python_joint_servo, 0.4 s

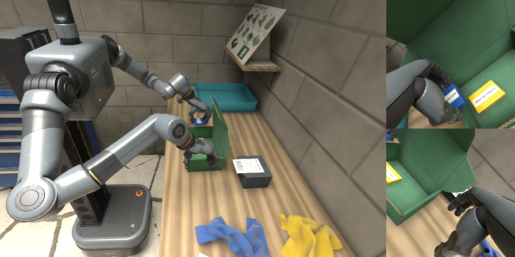R joints 3 59 -13 132 44 -71 26, 506 -253 144, 0 0 -100, 95 31 0, 72, tips 17 2 124, 28 91 125, 6 91 125, -17 91 121. L joints 34 35 -51 119 16 -91 67, 532 51 122, -1 -1 -100, -100 -1 1, 43, tips 17 -17 124, 26 -77 125, 6 -76 125, -15 -74 121. Torso joints 683. Base. Camera 433 -742 662, 7 80 -59, 100 -5 5
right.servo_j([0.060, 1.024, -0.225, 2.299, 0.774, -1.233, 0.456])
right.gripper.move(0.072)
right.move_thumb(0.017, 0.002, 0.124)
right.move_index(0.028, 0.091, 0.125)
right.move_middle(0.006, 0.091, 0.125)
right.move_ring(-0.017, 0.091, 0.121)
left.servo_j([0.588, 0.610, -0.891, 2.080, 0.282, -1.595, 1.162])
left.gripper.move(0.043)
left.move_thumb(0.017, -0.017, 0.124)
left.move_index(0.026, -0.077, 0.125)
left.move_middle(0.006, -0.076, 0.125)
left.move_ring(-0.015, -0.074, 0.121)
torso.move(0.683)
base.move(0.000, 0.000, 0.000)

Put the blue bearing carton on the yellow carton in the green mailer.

right.servo_j([0.063, 1.024, -0.226, 2.302, 0.774, -1.236, 0.459])
right.gripper.move(0.073)
right.move_index(0.027, 0.091, 0.125)
right.move_ring(-0.016, 0.091, 0.121)
left.servo_j([0.644, 0.472, -1.015, 1.887, 0.204, -1.523, 1.237])
left.gripper.move(0.029)
left.move_thumb(0.018, -0.032, 0.121)
left.move_index(0.025, -0.068, 0.123)
left.move_middle(0.006, -0.071, 0.124)
left.move_ring(-0.015, -0.072, 0.120)
